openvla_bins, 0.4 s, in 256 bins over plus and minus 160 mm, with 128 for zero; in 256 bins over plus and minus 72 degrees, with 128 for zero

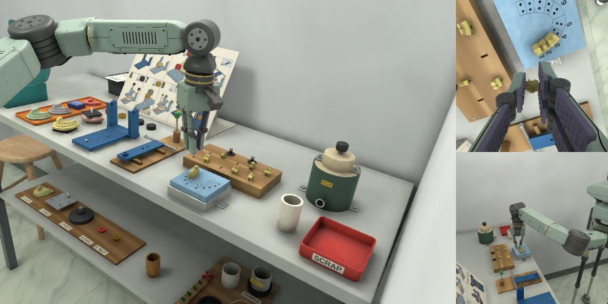R -79 -21 838, -10 89 44, -82 17 -54, 14. Base. Camera 461, 10 -89 -43

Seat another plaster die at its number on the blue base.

127 158 93 124 166 146 18 128 128 128
